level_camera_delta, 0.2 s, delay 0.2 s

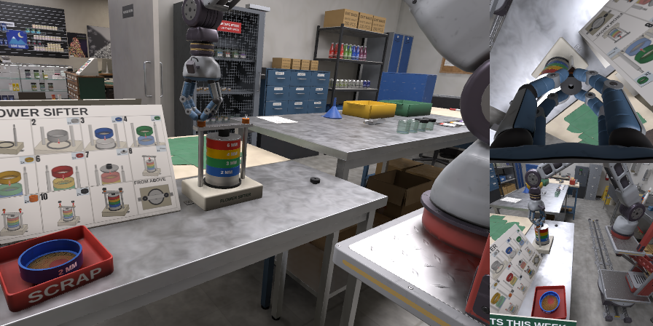R -110 131 848, 0 100 0, -99 0 17, 6, tips 19 -11 145, 18 11 145, -18 12 145, -18 -12 145. Base. Camera 382, 2 29 96, 100 -6 0

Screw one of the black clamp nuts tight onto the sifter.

R500499499500612500494t499510495i500483492m500484492r500517492 B500500500
